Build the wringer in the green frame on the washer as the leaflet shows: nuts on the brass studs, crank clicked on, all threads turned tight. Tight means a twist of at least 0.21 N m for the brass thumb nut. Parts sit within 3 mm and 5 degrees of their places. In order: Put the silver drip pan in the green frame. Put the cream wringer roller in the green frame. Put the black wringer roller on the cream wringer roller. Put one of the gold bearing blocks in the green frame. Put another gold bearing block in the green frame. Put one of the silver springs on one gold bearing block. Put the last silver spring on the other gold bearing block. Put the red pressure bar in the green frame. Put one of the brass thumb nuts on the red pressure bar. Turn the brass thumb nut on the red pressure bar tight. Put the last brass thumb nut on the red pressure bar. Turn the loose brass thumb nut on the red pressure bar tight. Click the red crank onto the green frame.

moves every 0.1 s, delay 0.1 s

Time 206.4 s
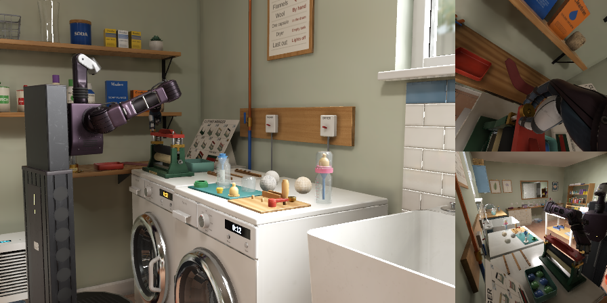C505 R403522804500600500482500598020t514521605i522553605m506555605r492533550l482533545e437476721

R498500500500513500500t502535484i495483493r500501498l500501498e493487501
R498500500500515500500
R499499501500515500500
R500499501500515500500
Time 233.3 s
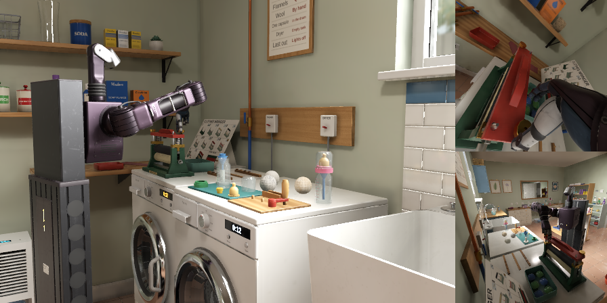C505 R443521758500600500481500598073t514492603i520577605m505578605r492534556l482533550e468481672

R496500513t503508501
R502500512t498508501
R506500509t496506501
R510500505t494505501
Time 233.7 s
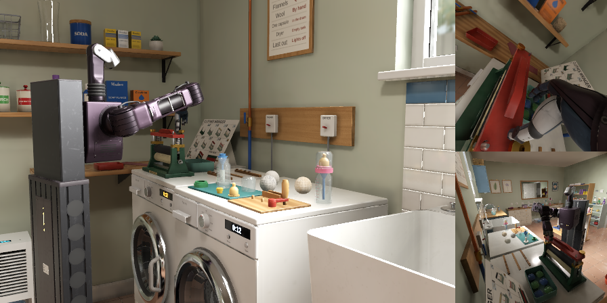C505 R442521763500600500482500598065t522500604i520577605m505578605r492534556l482533550e465482676

R512500501t492504500
R513501497t490501500
R511501492t488498499
R507501488t489494499
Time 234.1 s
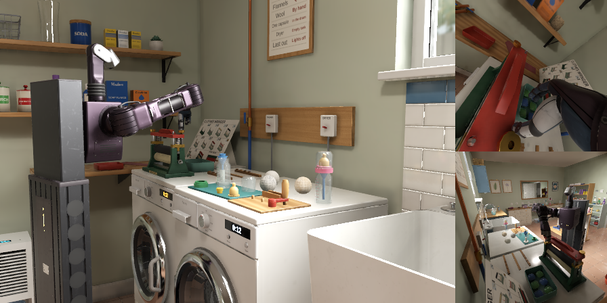C505 R446521764500600500482500598056t518509605i520577605m505578605r492534556l482533550e465484677

R502501486t491490499
R496501486t495486499
R491500488t500485499e504494491
R487500492t504487499e500492496
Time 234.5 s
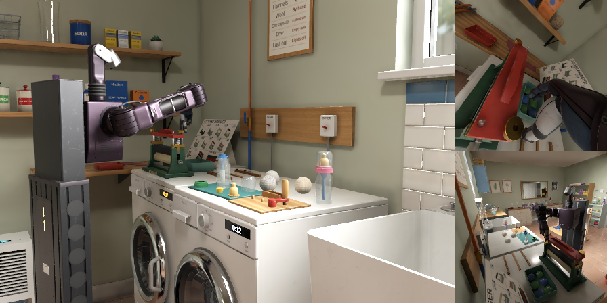C505 R447521760500600500482500598060t503505604i520577605m505578605r492534556l482533550e468483673

R485499497t508491500e498495500
R485499503t511496501e495497505
R486500508t513501502
R489500512t512506502
